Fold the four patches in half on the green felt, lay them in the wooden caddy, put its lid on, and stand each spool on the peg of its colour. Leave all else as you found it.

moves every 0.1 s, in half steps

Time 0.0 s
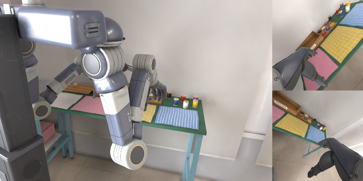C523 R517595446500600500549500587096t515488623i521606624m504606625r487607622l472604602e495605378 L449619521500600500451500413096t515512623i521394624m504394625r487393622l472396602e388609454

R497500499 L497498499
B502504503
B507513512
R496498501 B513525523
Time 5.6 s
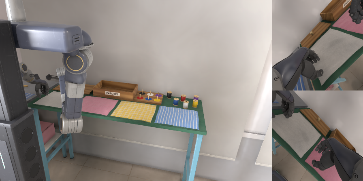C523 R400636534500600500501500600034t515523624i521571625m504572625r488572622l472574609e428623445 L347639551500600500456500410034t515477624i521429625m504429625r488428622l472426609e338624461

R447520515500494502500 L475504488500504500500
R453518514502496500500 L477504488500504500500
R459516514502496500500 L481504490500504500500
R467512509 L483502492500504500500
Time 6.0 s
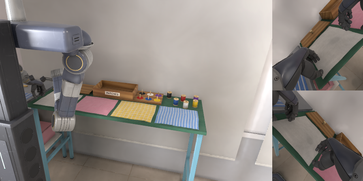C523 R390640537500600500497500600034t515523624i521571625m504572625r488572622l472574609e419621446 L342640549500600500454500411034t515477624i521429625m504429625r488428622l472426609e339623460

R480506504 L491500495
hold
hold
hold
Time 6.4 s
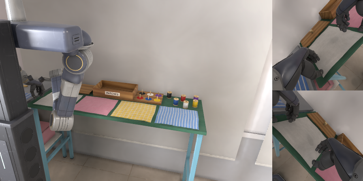C523 R388640538500600500497500600034t515523624i521571625m504572625r488572622l472574609e417621446 L341641549500600500453500412034t515477624i521429625m504429625r488428622l472426609e339623460

hold
R502500498
L502498496
R504498496
hold
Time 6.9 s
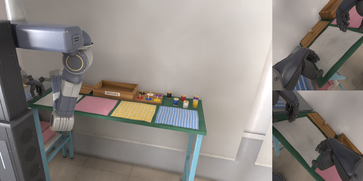C523 R388640538500600500497500600034t515523624i521571625m504572625r488572622l472574609e417621446 L341640548500600500453500412034t515477624i521429625m504429625r488428622l472426609e339623460

hold
hold
R500506498 L500504498
R500510498 L500510498
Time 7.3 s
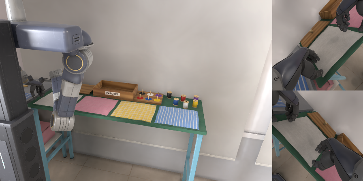C523 R388641538500600500497500600034t515523624i521571625m504572625r488572622l472574609e418621445 L341641548500600500453500412034t515477624i521429625m504429625r488428622l472426609e339623459

R500514498500498500500 L500514498
R500516498 L500516500
R500520498 L500518500
R500520498e520506500 L500520498
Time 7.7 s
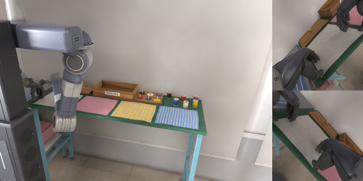C523 R388645537500600500496500600034t515523624i521571625m504572625r488572622l472574609e420622445 L341645549500600500453500412034t515477624i521429625m504429625r488428622l472426609e339623458

R500520498 L500520498
R500518498 L500518500
R500516496 L500514500
R500512498 L500510498
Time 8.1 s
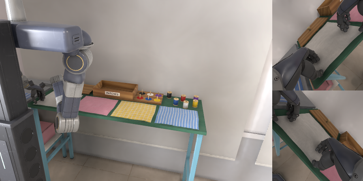C523 R388649537500600500496500600034t515523624i521571625m504572625r488572622l472574609e423622445 L341649549500600500453500412034t515477624i521429625m504429625r488428622l472426609e339623456

L500506498
R500500498
hold
Lm500499500
hold
R500502498 L500502498
R500504498 L500504498
hold
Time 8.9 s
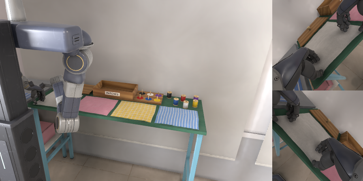C523 R388650537500600500496500600034t515523624i521572625m504572625r488572622l472574609e424622445 L341650549500600500453500412034t515478624i521429625m504429625r488428622l472426609e339622456

hold
Rt500505500i500495500m500495500r500495500l500495500 Lt500495500i500505500m500505500r500505500l500505500
hold
Rt500506500i500495500m500495500r500495500l500495500 Li500505500m500505500r500505500l500505500
R502504498t501506500i500494500m500495500r500495500l500495500 Lt500494500i500506500m500505500r500505500l500505500
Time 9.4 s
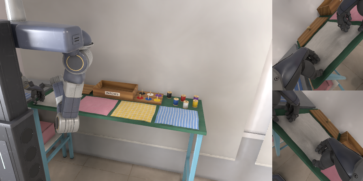C523 R388650537500600500496500600028t514525625i521568626m504568625r488567622l472570609e424622445 L341650549500600500453500412029t515476625i521431626m504433625r488433622l472430609e339622456

Rt501506500i500494500m500495500r500495500l500494500 Lt500494500i500506500m500505500r500505500l500506500
Rt501506500i500493500m500495500r500495500l500494500 Lt500494500i500507500m500505500r500505500l500506500
Rt500506499i500492499m500495500r500494500l500494500 Lt500494499i500508499m500505500r500505500l500506500
Rt500507499i500491499m500495500r500495500l500494500 Lt500493499i500505499m500505500r500505500l500506500
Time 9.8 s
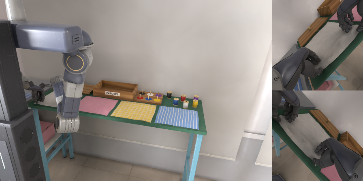C523 R388650538500600501496499600016t515531625i521564626m504561625r488560622l472562610e424622445 L341650549501600501453501412017t515469625i521436626m504440625r488440622l472438610e339622456

Rt500506500i500497499m500495500r500494500l500494500 Li500503499m500505500r500505500l500506500
Rt500504500m500495500r500494500l501494500 Lt500496500m500505500r500505500l501506500
Rt500504500m500495500r500494500l501494500 Lt500497500m500505500r500505500l501506500
Rt500505500m500495500r500494500l500494500 Lt500496500m500505499r500506500l500506500
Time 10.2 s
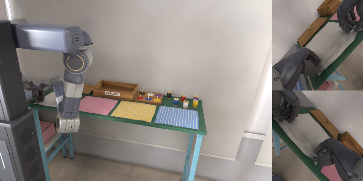C523 R388650537500600501496499600007t515536625i522562626m504555626r488553622l473554610e424623445 L341650549501600501453501412008t515464624i522436626m504446626r488446622l472446610e339622456

Rt500505500m500495500r500494500l500495500 Lt500496500m500506499r500506500l500505499
Rt500506500m500494500 Lt500496500r500505500
Rt500508499m500494499 Lt500496500m500505500
Rt500507499m500498499r500501499 Lt500495500m500501500
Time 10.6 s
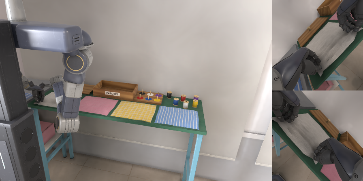C523 R388649537500600500496500600002t515539626i521561625m504550627r487547622l472549610e424622445 L341650549501600500453501412001t515460625i521438626m504450625r487452622l472451609e339622456

Rt502517494i499492498m501495497l500501499 Lt500495500m500499500
Rt503528487i499486495m501491495r500501500 Lt499494500
Rt505536481i499483493m501488494l500501500 Lt499496499i500501499m500501499r500498500l500497500
Rt504533482 Lt501486494i499508498m500505498
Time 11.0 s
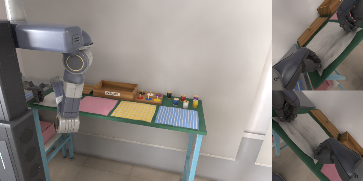C523 R388650537500600500496500600000t515543624i521556624m504551626r487548622l472550609e424623445 L341650549500600500453500412000t516457625i521439625m504449625r487452622l472450609e339622456

Lt502473487i499516495m501510496r500500499l500500501
Lt504467483i499518494m501512495r500501500
Lt503472485i499516493l500502500
Li498516493
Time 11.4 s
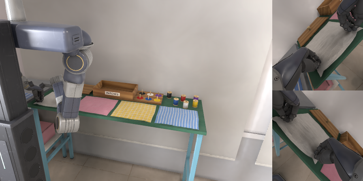C523 R388650537500600500496500600000t515544624i521556624m504551626r487548622l472550609e424623445 L340650549500600500453500412000t515446622i522442625m504456624r487452622l472450610e339622456

Lt504476486
hold
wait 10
R502496500 L502494502
R502488502 L502486502
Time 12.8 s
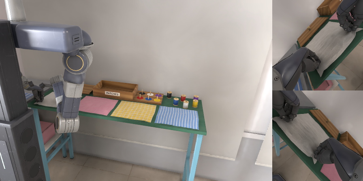C523 R388649537500600500496500600000t515545624i521556624m504551626r487548622l472550609e423622445 L341649549500600500453500412000t514445621i521441625m503456623r488452622l472451609e339622456

R502480504 L502478504
R502474502 L500474502
R500474502 L500476500
R502480500 L502480502t505479486m501502497r500497500l500498500
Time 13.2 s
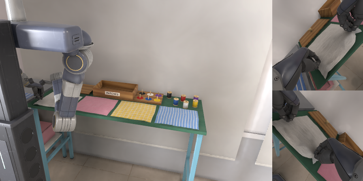C523 R388645538500600500496500600000t515545624i521556624m504550626r487548622l472550609e419621445 L341645550500600500453500412000t514445621i521440625m504457623r488452622l472451609e339623459

R502488500 L502488502t503487490i500514495m501500498l500497500
Lt502495496i500509498m501498500
Lt500504500i500504500m500497502l500498500
Lt499509502i500501500m500496502
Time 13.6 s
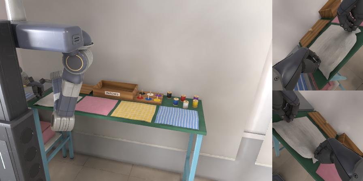C523 R388643539500600500496500600000t515545624i521556624m504550626r487548622l472550609e418621446 L341643550500600500453500412000t516446620i522440626m504455623r488449622l472448609e339623460

Li500501500m500495502
L503502494t498513503i500497500m500491502r500494500l499495501
L505504491502500500500t498523503i501491500m499483503r500489500l499489501
L505504491t498528502i500487500m500480502r500478501l500481500
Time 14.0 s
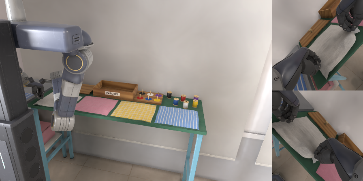C523 R388643539500600500496500600000t515545624i521556624m504550626r487548622l472550609e418621446 L341644549500600500453500412004t515460623i522437626m504446625r487444622l471442610e339623458

L505504491m500482501r500484500
L503506492502500500500t500510500i499495500m500489500r500491499l501490499
L503508494r500497499l501496500
L503506494t500501501
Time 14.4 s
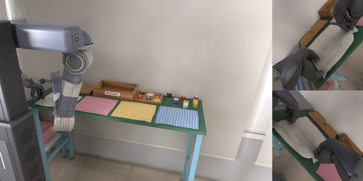C523 R388643539500600500496500600000t515545624i521556624m504550626r487548622l472550609e418621446 L342645548500600502453502412037t514480623i522427626m504428626r487428621l472426609e339622455

L503506494502500498500t500500501
L504506496
L502506496t501499500i499501499
L502506496
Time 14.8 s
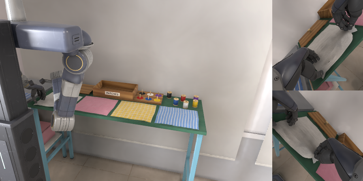C523 R388643539500600500496500600000t515545624i521556624m504550626r487548622l472550609e418621446 L343647548501600502453503412037t514480624i522427626m504428626r487427622l472426610e339622453

L502506496502500500500
L502506498
L502506498
L502506498
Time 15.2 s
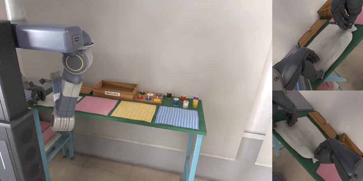C523 R388643539500600500496500600000t515545624i521556624m504550626r487548622l472550609e418621446 L343649547502600503453503412036t515479624i521428625m504428626r487427622l472426610e339621452

L502506498
L500506498
L500506498
hold
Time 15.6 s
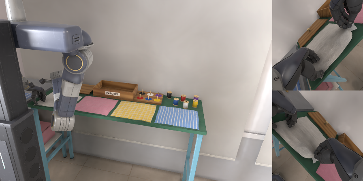C523 R388643539500600500496500600000t515545624i521556624m504550626r487548622l472550609e418621446 L343650547502600503453503412036t515479624i521428625m504428626r487427622l472426610e339621452

hold
Lt500500501
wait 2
Lt499497500i500502500m500503500r500502500l500501500
Lt500494500i500504500m500506500r500505500l500504500
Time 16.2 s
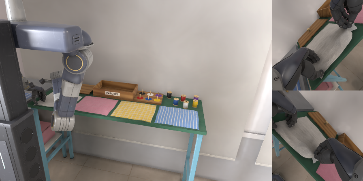C523 R388643538500600500496500600000t515545624i521556624m504550626r487548622l472550609e418621446 L343650547501600503453503412035t515479625i521428625m504429626r487427621l472426610e339621452

Li500504500
Li500504500m500506500r500505500l500504500
Lt500493499i500504500m500506499r500505500l500505500
R500500500 Li500504500m500506499r500505500l500505500
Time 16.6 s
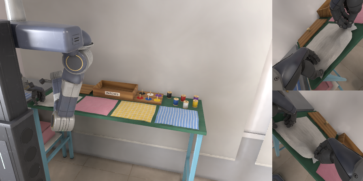C523 R388643538500600500496500600000t515545624i521556624m504550626r487548622l472550609e418621446 L343650547501600503453503412026t515476625i521434625m504438625r487435622l472432610e339621452

Lt500498499i500505500m500505500r500505500l500506500
Li500505500m500504500r500505500l500506500
Lt500499500i500505500m500504500r500505500l500506500
Lt500499500i500505500m500505500r500505500l500506500
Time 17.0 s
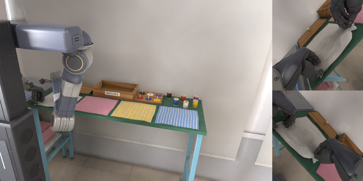C523 R388643538500600500496500600000t515545624i521556624m504550626r487548622l472550609e418621446 L343650547501600503453503412021t515477624i521440625m504442625r487440622l472439610e339621452

Lt500499500i500505500m500505500r500505500l500506500
Li500505500m500505500r500505500l500506499
Li500505500m500505500r500505500l501506499
Li500505500m500505500r500505500l501506500
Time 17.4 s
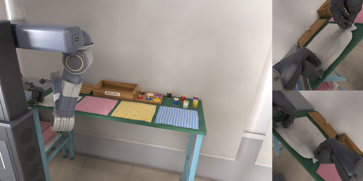C523 R388643539500600500496500600000t515545624i521556624m504550626r487548622l472550609e418621446 L343650547501600503453503412014t515477624i521446626m504449625r487447622l472447609e339621452

Li500506499m500505500r500505500
Li500506499r500505500l500503500
Lt500493499i500502499m500501499
Lt501486498i500504499m500502499
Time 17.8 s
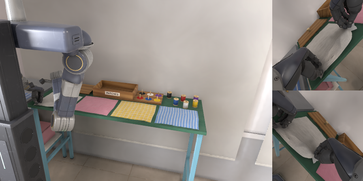C523 R388643538500600500496500600000t515545624i521556624m504550626r487548622l472550609e418621446 L343650547501600503453503412008t515475624i521452625m504453625r487453622l472451609e339621452

Lt501481496i500506498m501503498
Lt501484496
L502502498t501488497i499506498m500503499
hold
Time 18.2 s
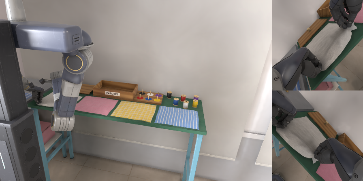C523 R388643539500600500496500600000t515545624i521556624m504550626r487548622l472550609e418621446 L343650547501600503453503412000t516464623i521455624m504454624r487453622l472451609e339621452

hold
Li499506497
L500502498t501490497
L500502498502500500500
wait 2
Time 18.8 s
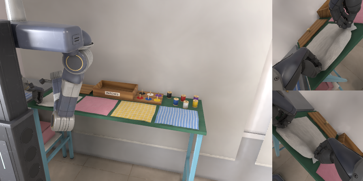C523 R388643539500600500496500600000t515545624i521556624m504550626r487548622l472550609e418621446 L343650547502600504453504412000t516464623i520455624m504455624r487453622l472451609e339621451

hold
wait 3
L500494500
L500486504
L501478506
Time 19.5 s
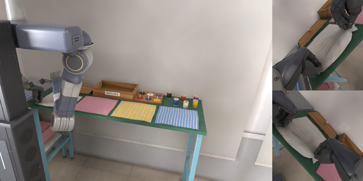C523 R388643539500600500496500600000t515545624i521556624m504550626r487548622l472550609e418621446 L343649548502600504453504412000t516464623i520454624m504455625r487453622l472451609e339621452

L501474506
L501474506
L500480504
L500488500
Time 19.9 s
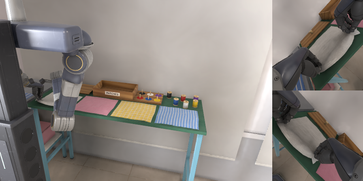C523 R388643539500600500496500600000t515545624i521556624m504550626r487548622l472550609e418621446 L343644549502600504453504412000t516464623i520454624m504455625r487453622l472451609e339622456

hold
hold
hold
R502490502 L502490502
R505482506 L505480506498500500500
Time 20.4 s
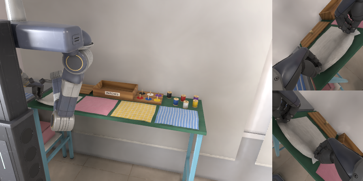C523 R388643539500600500496500600000t515545624i521556624m504550626r487548622l472550609e417621446 L343643550502600504453504412000t516464623i520454624m504455625r487453622l472451609e339623457

R505476510 L505476510496500500500
R505474514e475492514 L507474513496500502500
R506474520e474490519 L508474517496500502500
R506476522 L508474519496500502500
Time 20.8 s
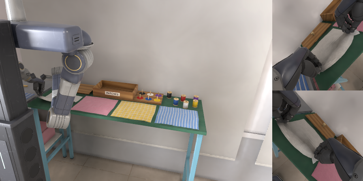C523 R389637542500600500496500600000t515545624i521556624m504550626r487548622l472550609e412619449 L344637553501600501453501412000t516464623i520454624m504455625r487453622l472451609e339624465

R506478526 L508476525
R509478531e458480522 L509480531
R512480537e450472525 L509484535
R512486539e448468525 L510486537
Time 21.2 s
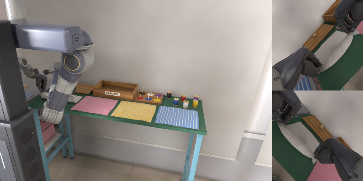C523 R391633548500600500496500600000t515545624i521556624m504550626r487548622l472550609e402614454 L345633559500600500453500412000t516464623i520454624m504455625r487453622l472451609e339624476

R510492537e456470524 L510490539
R509498535e468476525 L512496537
R509502533e474478525 L511502533
R509506531e476476522 L509506531
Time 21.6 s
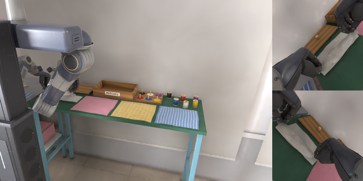C523 R393632558500600500496500600000t515545624i521556624m504550626r487548622l472550609e394608460 L348632569500600500453500412000t516464623i520454624m504455625r487453622l472451609e340624484

R509510527e484482522 L509508527
R508512525 L508510523
R508512521 L506512522
R506508518e491490515 L506510518
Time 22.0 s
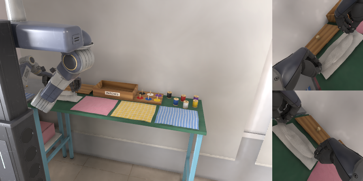C523 R394635564500600500496500600000t515545624i521556624m504550626r487548622l472550609e392605464 L349635574500600500453500412000t516464623i520454624m504455625r487453622l472451609e340623488

R503504508e491490507 L503506508
hold
hold
R502500498 L502498498
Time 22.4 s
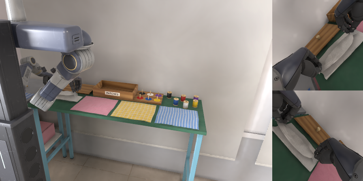C523 R394636566500600500496500600000t515545624i521556624m504550626r487548622l472550609e391604465 L349636576500600500453500412000t516464623i520454624m504455625r487453622l472451609e340623488

hold
hold
R502498498
hold
R502502502 L500502504
